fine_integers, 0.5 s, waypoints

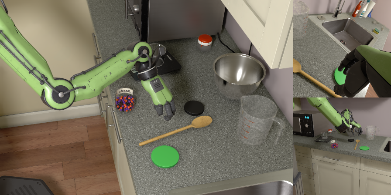R 492 -500 132, 14 3 -99, -11 -99 -4, 34, tips 15 22 124, 24 71 125, 6 71 125, -10 40 66. Camera -227 -1252 1106, 49 57 -66, 78 -63 3
49169,-50046,13202,-30943,1794,-2102,3403,1505,2219,12398,2353,7105,12533,593,7139,12486,-1018,4016,6619

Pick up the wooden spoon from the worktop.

49233,-50244,4514,-30686,2419,-1870,3362,1515,2188,12403,2353,7124,12537,591,7156,12491,-1017,4013,6549
